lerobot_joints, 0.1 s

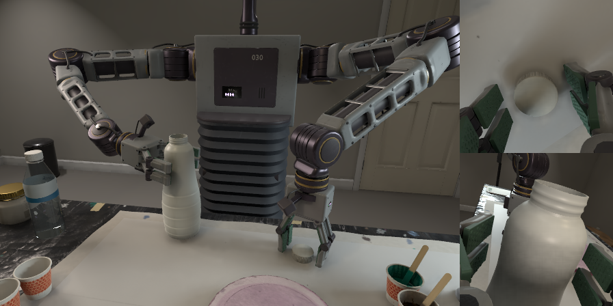R joints 91 70 -116 119 19 24 -126, 516 -93 177, 31 94 -14, 95 -31 -1, 96. L joints 105 39 -126 100 -82 62 30, 558 181 23, 1 -1 -100, -42 -91 0, 70. Torso joints 264. Camera 1095 102 415, -93 -14 -33, -16 99 1
{"right_j1.pos": 90.9, "right_j2.pos": 70.4, "right_j3.pos": -115.7, "right_j4.pos": 119.3, "right_j5.pos": 18.7, "right_j6.pos": 23.9, "right_j7.pos": -126.2, "right_grip.pos": 86, "left_j1.pos": 105.4, "left_j2.pos": 39.3, "left_j3.pos": -125.9, "left_j4.pos": 100.4, "left_j5.pos": -82.2, "left_j6.pos": 61.9, "left_j7.pos": 30.5, "left_grip.pos": 63, "t1.pos": 263.5}

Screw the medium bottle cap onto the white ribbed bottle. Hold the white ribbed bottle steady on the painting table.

{"right_j1.pos": 90.9, "right_j2.pos": 70.4, "right_j3.pos": -115.7, "right_j4.pos": 119.4, "right_j5.pos": 18.7, "right_j6.pos": 23.9, "right_j7.pos": -126.1, "right_grip.pos": 86, "left_j1.pos": 105.4, "left_j2.pos": 39.2, "left_j3.pos": -125.9, "left_j4.pos": 100.4, "left_j5.pos": -82.2, "left_j6.pos": 61.8, "left_j7.pos": 30.5, "left_grip.pos": 63, "t1.pos": 263.6}
